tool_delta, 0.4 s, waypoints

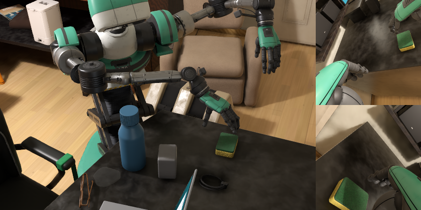R 194 885 1077, 5 98 -21, 92 -13 -37, 96, tips 15 -11 124, 21 100 126, 4 104 125, -12 105 122, -28 103 103. L 373 762 1301, -1 100 1, -10 -1 100, 96, tips 16 12 123, 21 -106 124, 4 -106 125, -13 -106 122, -28 -104 103. Camera 979, -2 59 81, 100 3 0

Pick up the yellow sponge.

R502506510499507499496t500504501i500500499m500495500r500495500l500496502 L500500500t500500500i500500500m500500500r500500500l500498500
